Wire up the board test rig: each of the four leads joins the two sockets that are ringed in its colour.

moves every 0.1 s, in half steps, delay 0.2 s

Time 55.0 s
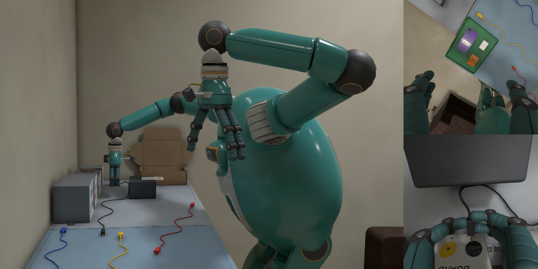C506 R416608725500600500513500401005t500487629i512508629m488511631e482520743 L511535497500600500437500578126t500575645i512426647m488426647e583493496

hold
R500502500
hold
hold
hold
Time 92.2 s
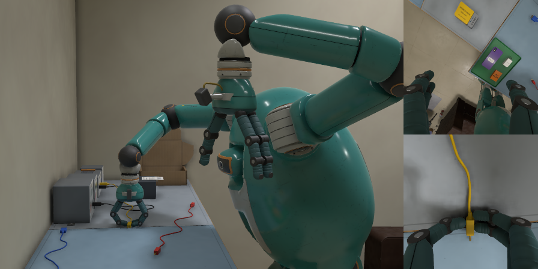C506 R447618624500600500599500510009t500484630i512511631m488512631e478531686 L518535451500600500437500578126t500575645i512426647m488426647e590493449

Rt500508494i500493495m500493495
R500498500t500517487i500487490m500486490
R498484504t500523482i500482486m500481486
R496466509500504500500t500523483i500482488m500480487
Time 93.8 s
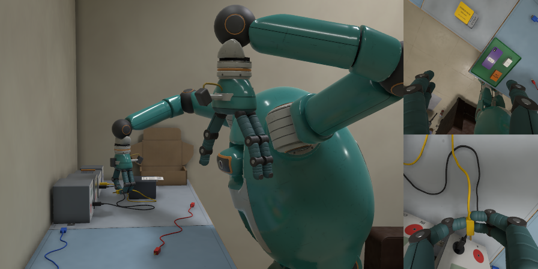C506 R433599667500600499554499416005t500487629i512507629m488510631e495516700 L518535451500600500437500578126t500575645i512426647m488426647e590493449

R465510591502554501500
R464516589502542501500
R466524577502522501500e479518489
R470528563e477520486
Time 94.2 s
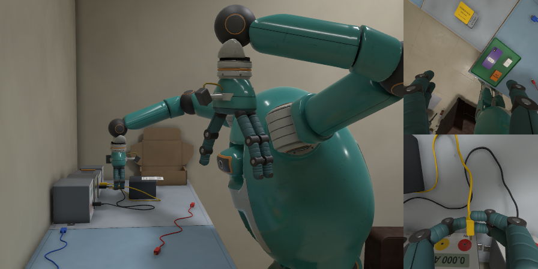C506 R425601687500600500516500401005t500487629i512507629m488510631e495519700 L518535451500600500437500578126t500575645i512426647m488426647e590493449

R474528543e477526486
R481524525499500502500e483520489
R489522511
R494512504
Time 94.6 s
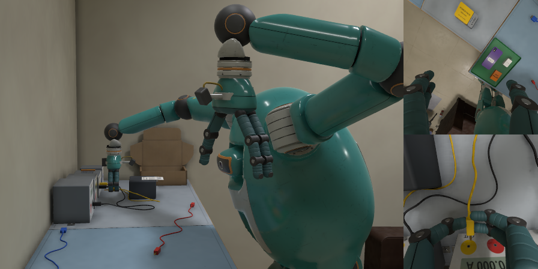C506 R420607697500600500512500401005t500487629i512507629m488510631e490523697 L518535451500600500437500578126t500575645i512426647m488426647e590493449

hold
R500500500502500501500
hold
hold
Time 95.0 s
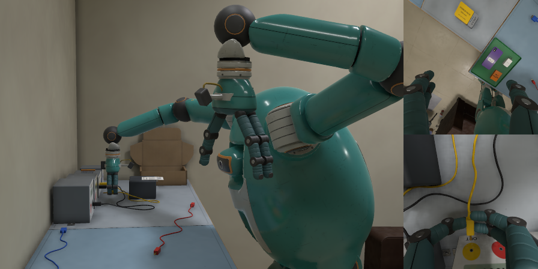C506 R419609698500600500512500401005t500487629i512507629m488510631e489524697 L518535451500600500437500578126t500575645i512426647m488426647e590493449

hold
R494500500499498502500
R487500499498498504500
R484500498498498504500
R482500497
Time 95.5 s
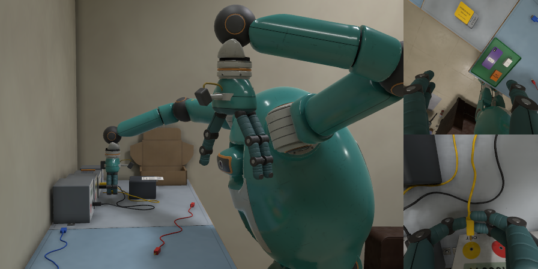C506 R418609698499600500513500401005t500487629i512507629m488510631e489525697 L518535451500600500437500578126t500575645i512426647m488426647e590493449

R482500497501500503500
R484500498
R484500498
R484500498
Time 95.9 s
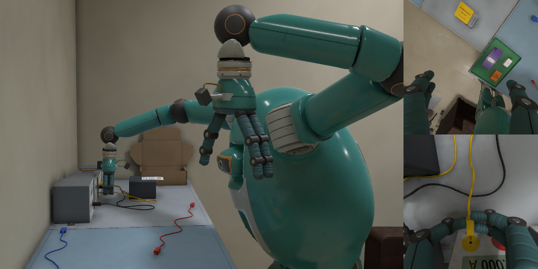C506 R414609697497600500513500401005t500487629i512507629m488510631e487526695 L518535451500600500437500578126t500575645i512426647m488426647e590493449

R484500498
R482498497
R480498496
R477498497
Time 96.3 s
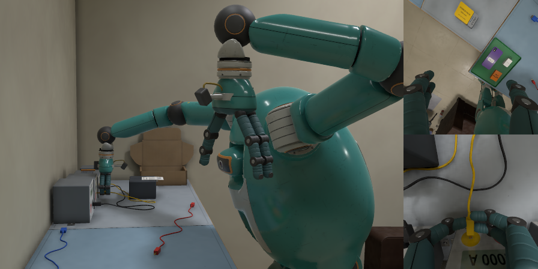C506 R411609697497600500513500401005t500487630i512507629m488510631e484528692 L518535451500600500437500578126t500575645i512426647m488426647e590493449

R476498496
R474498496
R474496496
R472496495498500504500
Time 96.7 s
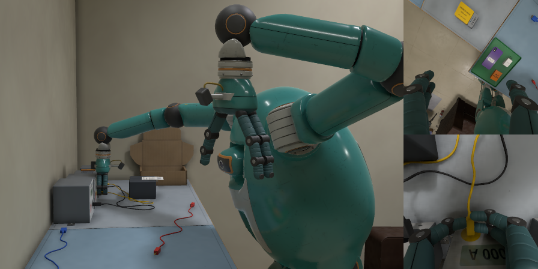C506 R409609697498600500514500401005t500487629i512507629m488511631e481530689 L518535451500600500438499578126t500575645i512426647m488426647e590493449

hold
hold
R482498497
R492500499
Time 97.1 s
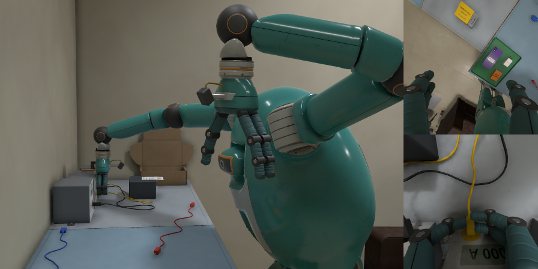C506 R409609697499600500514500401005t500487629i512507629m488511632e481530689 L519535451499600500438499578126t500575645i512426647m488426647e590493449

R497500501
R502500501
R503500499
hold
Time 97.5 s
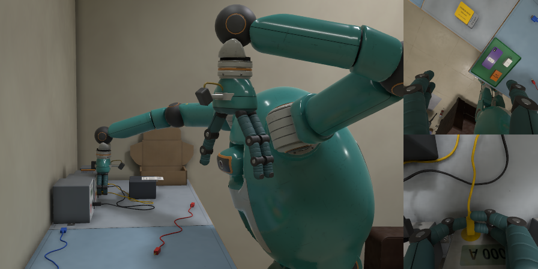C506 R409609697497600500514500401005t500487630i512507629m488511632e482529691 L518535451500600500437500578126t500575645i512426647m488426647e590493449

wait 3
R502500501t500522483i500483489m500480486
Rt500512491i500494496m500490493
R500500500t500499498i500507500m500503498
Rt500494500i500511501m500508499
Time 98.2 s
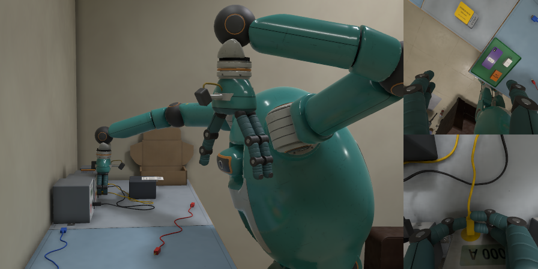C506 R409609697497600500514500401005t500487630i512507629m488510632e483529691 L518535451500600500437500578126t500575645i512426647m488426647e590493449

Rt500493500i500512501m500509499
Rt500493501i500510502
Rt500497500i500504501m500503500
Rt500500501i500500501
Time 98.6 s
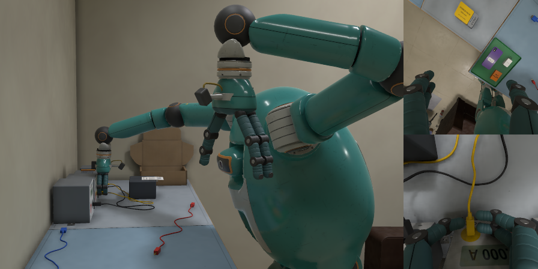C506 R409609697497600500514500401021t500480629i512518630m488519630e482529691 L518535451500600500437500578126t500575645i512426647m488426647e590493449

Rt500501500m500499500
Ri500499500
hold
R499500502
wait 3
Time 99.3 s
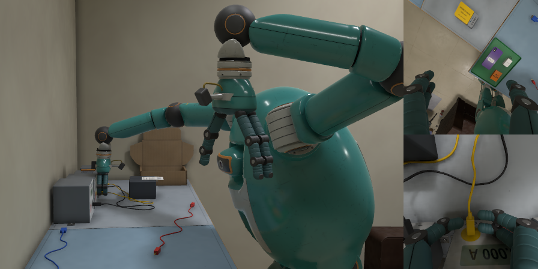C506 R409609697497600500514500401021t500480629i512519631m488519630e482529691 L518535451500600500437500578126t500575645i512426647m488426647e590493449

R509486499501500498500t500497500i500503499m500503500
R522472498502502496500
R542466498500516496500i500502500
R559468494500532496500t500499500
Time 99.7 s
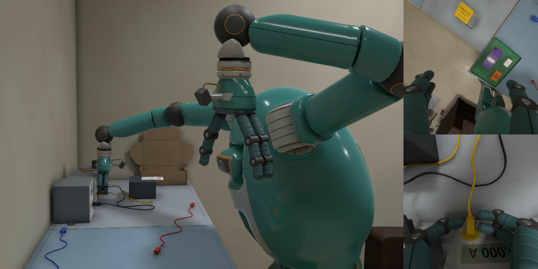C506 R411606697498600500513501401025t500478629i512520630m488520630e484527693 L518535451500600500437500578126t500575645i512426647m488426647e590493449

R570474492499548497500e557450541
R575478492498558499500
R577484491500562500500
R577488491500564500500
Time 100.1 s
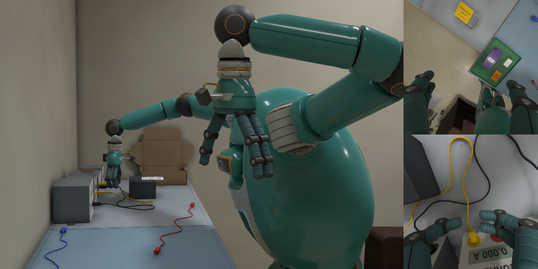C506 R425600695499600500481500402027t500477629i512521631m488521630e496517701 L518535451500600500437500578126t500575645i512426647m488426647e590493449

R575490490498564499500
R577492491498564499500
R577494491498564499500
R577496491498564499500
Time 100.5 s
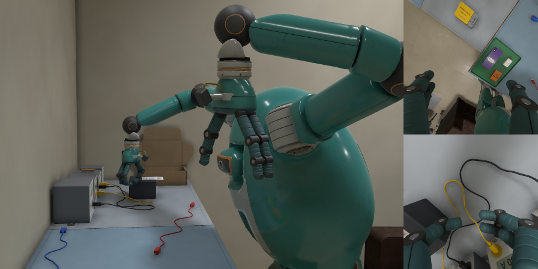C506 R442598693499600500438500421027t500477629i512521631m488521630e510509706 L518535451500600500437500578126t500575645i512426647m488426647e590493449

R578498489501564498500
R577500491501564498500
R577502491500564500500
R577502491498564499500
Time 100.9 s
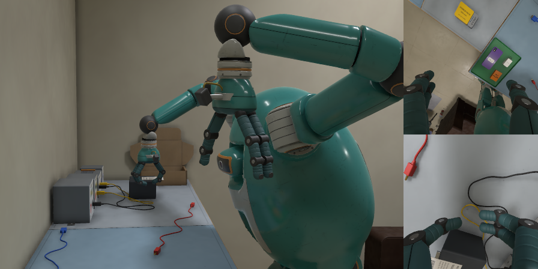C506 R459597691500600501409500459027t500477629i512521631m488521630e522501708 L518535451500600500437500578126t500575645i512426647m488426647e590493449

R575504490498562499500e553474498
R577506491500560500500
R580510490500548500500
R584512489500534500500
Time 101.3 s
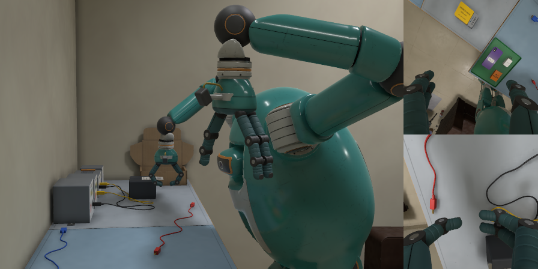C506 R476598688500600500400500504027t500477629i512521631m488521630e533495707 L518535451500600500437500578126t500575645i512426647m488426647e590494449

R580518490500518500500
R568520491
R550524494
R532524496
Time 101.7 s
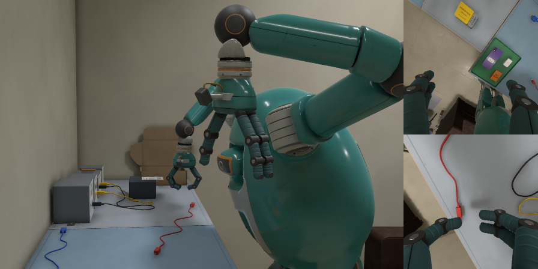C506 R493602686499600500402499520027t500477629i512521631m488521630e541489704 L518535451500600500437500578126t500575645i512426647m488426647e590494449

R516518498
R506510500
hold
R500502500
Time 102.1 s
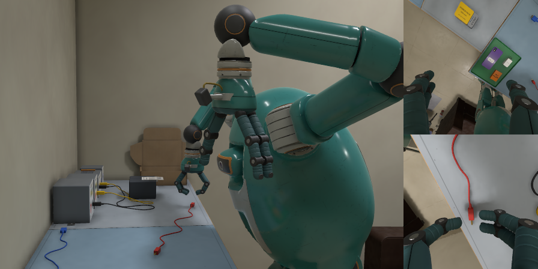C506 R497606686500600500402500520027t500477629i512521631m488521630e540489704 L518535451500600500437500578126t500575645i512426647m488426647e590494449

hold
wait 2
R500510500500498500500
R500520500500496500500
R499528502
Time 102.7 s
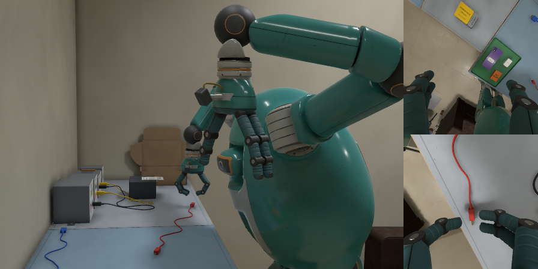C506 R497606686500600500402500520027t500477629i512521631m488521630e539489705 L518535451500600500437500578126t500575645i512426647m488426647e590494449

R499532502500498500500
R500534500500498500500
R500532500
R500526500
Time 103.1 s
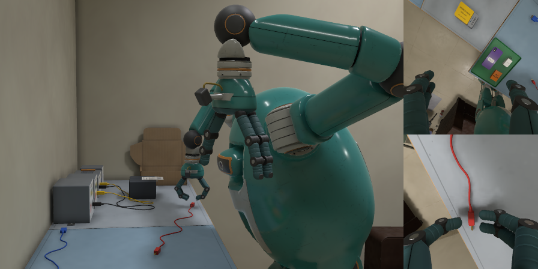C506 R497613686500600500402500518027t500477629i512521631m488521630e534493706 L518535451500600500437500578126t500575645i512426647m488426647e590494449

R500518500t500505500i500496500m500496500
R500512500t500506500i500495500m500495500
R499506502i500495500
Rt500503500i500495500m500495500
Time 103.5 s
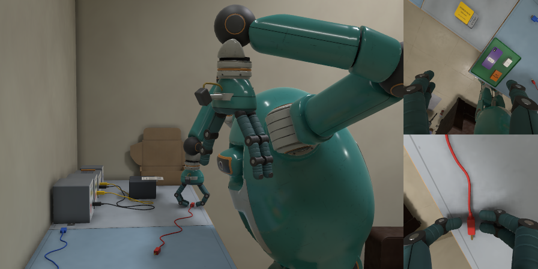C506 R497618686500600500402500517023t500479629i512520631m488520630e531496707 L518535451500600500437500578126t500575645i512426647m488426647e590494449

Rt500502500i500495500m500495500
Rt500502500i500495500m500495500
Rt500503500i500495500m500495500
Rt500504500i500495500m500495500
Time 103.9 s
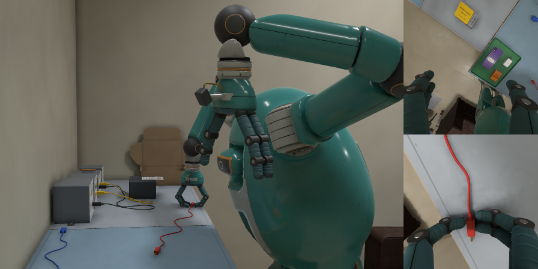C506 R497618686500600500402500517013t500484630i512514631m488514630e531496707 L518535451500600500437500578126t500575645i512426647m488426647e590494449

Rt500501500i500495500m500498500
R500502500i500499500
Rt500508494i500493495m500493495
R500500500t500518488i500486491m500485491
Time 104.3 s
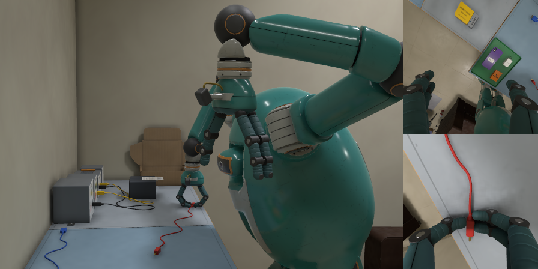C506 R497618686500600500402500517008t500485630i512510631m488511631e531496707 L518535451500600500437500578126t500575645i512426647m488426647e590494449

R494486500t500524481i500481486m500480486
R485470500500496500500t500523483i500482488m500480488e520490499
R466462499500480500500i500482488m500479487e517494501
R449462498500462500500t500523482
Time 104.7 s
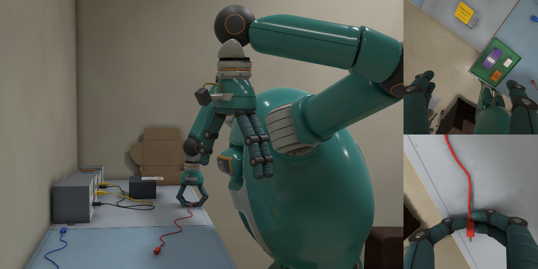C506 R496616686500600500401500517005t500487629i512507629m488511630e533495707 L518535451500600500437500578126t500575645i512426647m488426647e590493449

R438470498501448498500i500482488
R432476498500438500500m500478486
R428482496498432499500
R427484498500432500500
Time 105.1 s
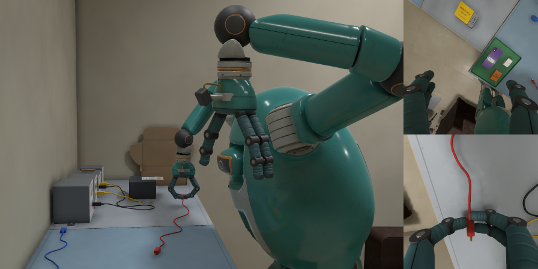C506 R485609686500600500401500486005t500487629i512507629m488511631e531496708 L518535451500600500437500578126t500575645i512426647m488426647e590493449

R429488499500434500500
R427492498500432500500t500524480i500481488
R427494498500432500500
R427494498500432500500
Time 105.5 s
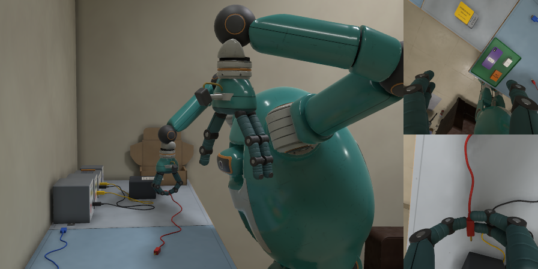C506 R469605685500600500420500440005t500487630i512507629m488511631e522501708 L518535451500600500437500578126t500575645i512426647m488426647e590493449

R427496498500432500500
R429498499500434500500
R427500498502434501500
R427502498502434501500
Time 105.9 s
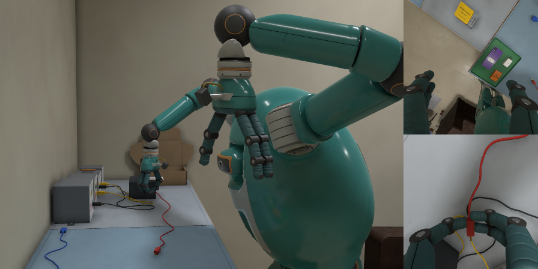C506 R454604685500600500459500409005t500487630i512507629m488511631e512508707 L518535451500600500437500578126t500575645i512426647m488426647e590493449

R425504498500438500500
R422506496499450502500e442530478
R422508496499470502500e440528471
R425510498
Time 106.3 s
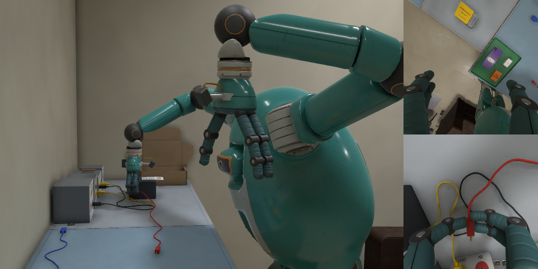C506 R437605685500600500504500400005t500487630i512507629m488511631e501515703 L518535451500600500437500578126t500575645i512426647m488426647e590493449

R442514498
R460514499
R478510500502500501500
R489506500
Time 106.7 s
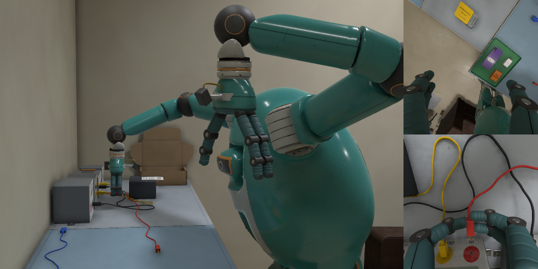C506 R423608684500600500512499401005t500487630i512507629m488511631e491521698 L518535451500600500437500578126t500575645i512426647m488426647e590494449

R496502500
hold
hold
hold
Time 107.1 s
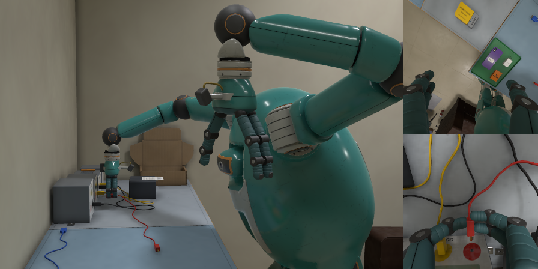C506 R421609684500600500512500401005t500487630i512507629m488511631e489522697 L518535451500600500437500578126t500575645i512426647m488426647e590494449

hold
R498500499
R494500500499500502500
R488500497
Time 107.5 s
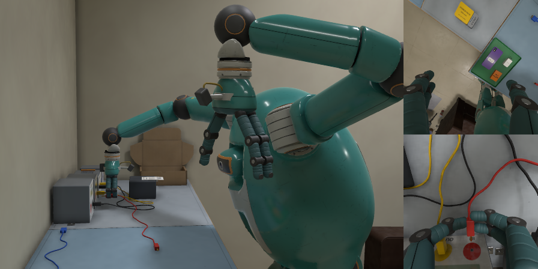C506 R421609684500600500512500401005t500487630i512507629m488511631e489522697 L518535451500600500437500578126t500575645i512426647m488426647e590494449

R486500498499498502500
R484500498499498502500
R484500498
R484500498
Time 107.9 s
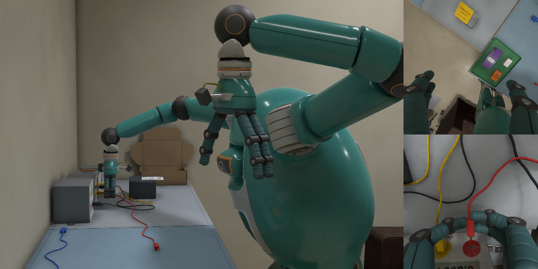C506 R418609684499600500513500401005t500487630i512507629m488511631e488523696 L518535451500600500437500578126t500575645i512426647m488426647e590494449

R484500498
R486500498
R484500498
R482498497501500503500
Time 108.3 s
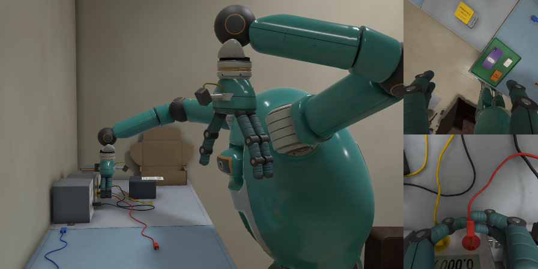C506 R415609683498600500513500401005t500487630i512507629m488511631e485525694 L518535451500600500437500578126t500575645i512426647m488426647e590494449

R477498497
R476498496
R474498496
R469496496
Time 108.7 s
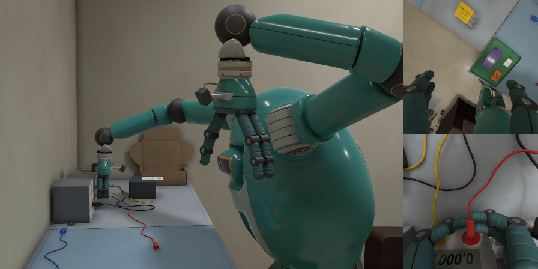C506 R412609683498600500513500401005t500487630i512507630m488511631e483526692 L518535451500600500437500578126t500575645i512426647m488426647e590494449

R467496495
R472498495
R472498495498500504500
hold
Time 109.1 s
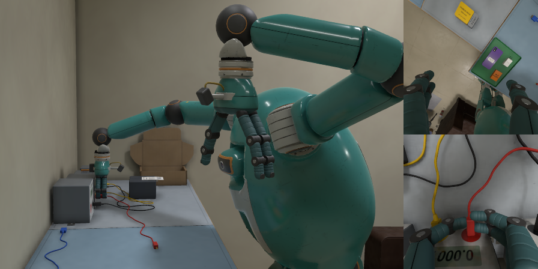C506 R411609683499600500513501401005t500487630i512507630m488511631e482527690 L519535451500600500438499578126t500575645i512426647m488426647e590494449

hold
R484498498
R492500499
R498500499
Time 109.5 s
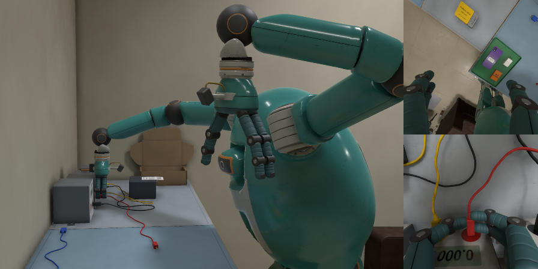C506 R411609683498600500513500401005t500487630i512507630m488511632e482527691 L519535451500600500437499578126t500575645i512426647m488426647e590494449

R502500501
R502500501
hold
hold
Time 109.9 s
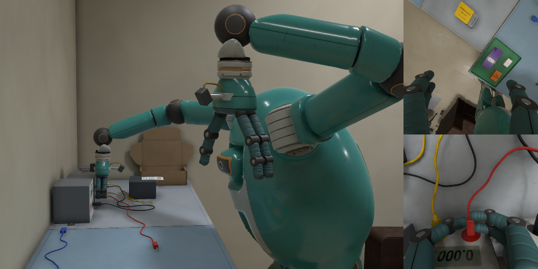C506 R411609683497600500514500401005t500487630i512507629m488511632e483526692 L518535451500600500437500578126t500575645i512426647m488426647e590494449

hold
Rt500524481m500478485
Rt500518486i500488492m500484489
R500500500t500505496i500501498m500497496
Rt500494500i500510501m500506499
Rt500493501i500512502m500508499
Rt500492500i500512502m500508499
Rt500496500i500506501m500505500
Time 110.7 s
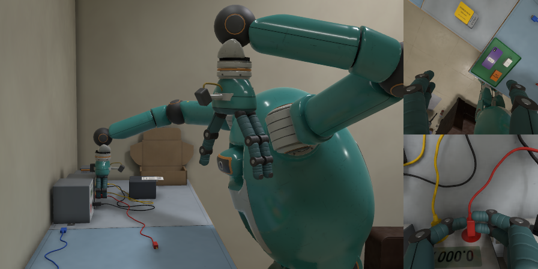C506 R411609683498600500513500401013t500483630i512513630m488515630e483527692 L518535451500600500437500578126t500575645i512426647m488426647e590494449

Rt500499499i500502500m500501500
R501498498t500501500i500499500
R504484495501500498500
R510468491t500496500i500503500m500504500
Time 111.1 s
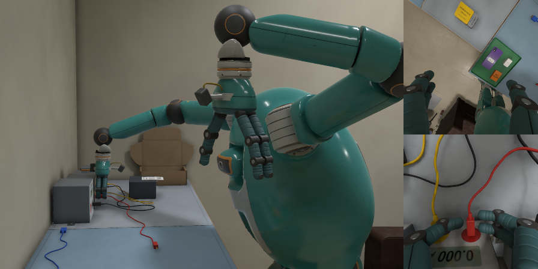C506 R411609683497600500513500401022t500480629i512519631m488519630e483526692 L518535451500600500437500578126t500575645i512426647m488426647e590494449

R520456472500500496500t500488500i500512500m500512500e512464507
R530452452t500483506i500519508m500519508e513464510
R537456431t500485507e515468511
R542470418i500510506
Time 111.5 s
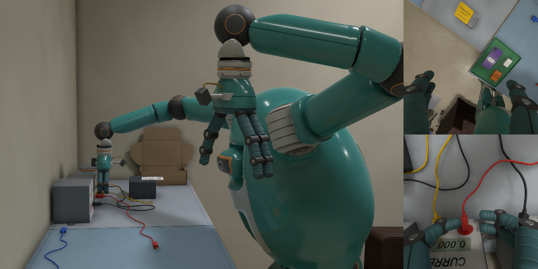C506 R415600677499600500513500401040t500471631i512528632m488528632e486520694 L518535451500600500437500578126t500575645i512426647m488426647e590493449

R540478408
R536488407
R528492406499504497500
R520494409499512497500
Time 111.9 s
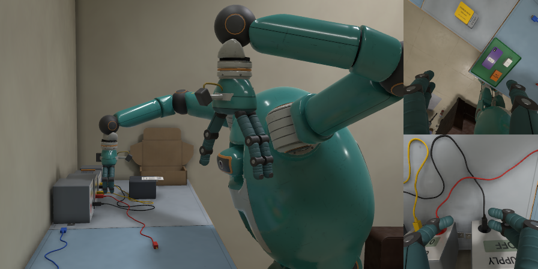C506 R424595658499600500513500401059t500462637i512537638m488538638e487517694 L518535451500600500437500578126t500575645i512426647m488426647e590493449

R514498419500534500500
R507500431500554500500e474498474
R500500437500564500500
R493498437500566500500
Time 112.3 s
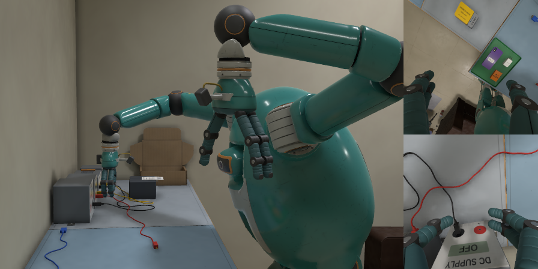C506 R427594641500600500490500400059t500462637i512537638m488538638e481518689 L518535451500600500437500578126t500575645i512426647m488426647e590493449

R486500440500566500500
R479502442499566502500
R473502444500566500500
R468502446500566500500
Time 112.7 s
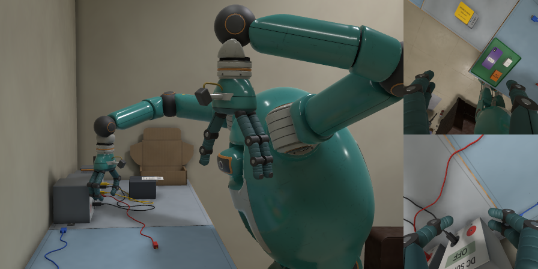C506 R424594627500600500444500417059t500462637i512537638m488538638e474520681 L518535451500600500437500578126t500575645i512426647m488426647e590493449

R462502450499566502500e467506448
R459504453499566502500e470506447
R457508457500566500500e471510445
R454512460500562500500
